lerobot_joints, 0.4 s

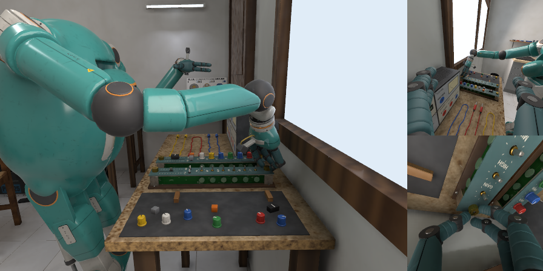R joints 59 41 -42 72 -104 68 90, 600 -149 59, 25 44 -87, -54 80 25, 5, tips 0 -16 143, 12 14 145, -12 -1 143. L joints 19 38 37 111 -60 91 -128, 368 293 339, 29 -96 -7, -96 -29 4, 126, tips 0 75 145, 12 -74 147, -12 -74 147. Torso joints 486. Base. Camera 425 -809 314, -1 97 -25, 100 1 -2
{"right_j1.pos": 58.7, "right_j2.pos": 41.0, "right_j3.pos": -41.8, "right_j4.pos": 72.0, "right_j5.pos": -103.5, "right_j6.pos": 68.0, "right_j7.pos": 89.5, "right_grip.pos": 4, "right_thumb_x.pos": 0.0, "right_thumb_y.pos": -16.0, "right_thumb_z.pos": 142.9, "right_index_x.pos": 11.5, "right_index_y.pos": 14.0, "right_index_z.pos": 145.2, "right_middle_x.pos": -11.5, "right_middle_y.pos": -1.2, "right_middle_z.pos": 142.6, "left_j1.pos": 19.0, "left_j2.pos": 38.2, "left_j3.pos": 36.9, "left_j4.pos": 110.8, "left_j5.pos": -59.8, "left_j6.pos": 91.4, "left_j7.pos": -128.1, "left_grip.pos": 100, "left_thumb_x.pos": 0.0, "left_thumb_y.pos": 75.2, "left_thumb_z.pos": 145.4, "left_index_x.pos": 11.5, "left_index_y.pos": -74.1, "left_index_z.pos": 146.5, "left_middle_x.pos": -11.5, "left_middle_y.pos": -74.1, "left_middle_z.pos": 146.5, "t1.pos": 486.1, "forward.pos": 0.0, "left.pos": 0.0, "turn_left.pos": 0.0}

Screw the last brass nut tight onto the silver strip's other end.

{"right_j1.pos": 58.5, "right_j2.pos": 40.7, "right_j3.pos": -41.7, "right_j4.pos": 71.2, "right_j5.pos": -103.2, "right_j6.pos": 67.9, "right_j7.pos": 88.9, "right_grip.pos": 0, "right_thumb_x.pos": 0.0, "right_thumb_y.pos": -3.9, "right_thumb_z.pos": 139.3, "right_index_x.pos": 11.5, "right_index_y.pos": 3.2, "right_index_z.pos": 141.8, "right_middle_x.pos": -11.5, "right_middle_y.pos": -6.8, "right_middle_z.pos": 140.7, "left_j1.pos": 19.0, "left_j2.pos": 38.2, "left_j3.pos": 36.9, "left_j4.pos": 110.8, "left_j5.pos": -59.8, "left_j6.pos": 91.4, "left_j7.pos": -128.1, "left_grip.pos": 100, "left_thumb_x.pos": 0.0, "left_thumb_y.pos": 75.2, "left_thumb_z.pos": 145.4, "left_index_x.pos": 11.5, "left_index_y.pos": -74.1, "left_index_z.pos": 146.5, "left_middle_x.pos": -11.5, "left_middle_y.pos": -74.1, "left_middle_z.pos": 146.5, "t1.pos": 486.0, "forward.pos": 0.0, "left.pos": 0.0, "turn_left.pos": 0.0}
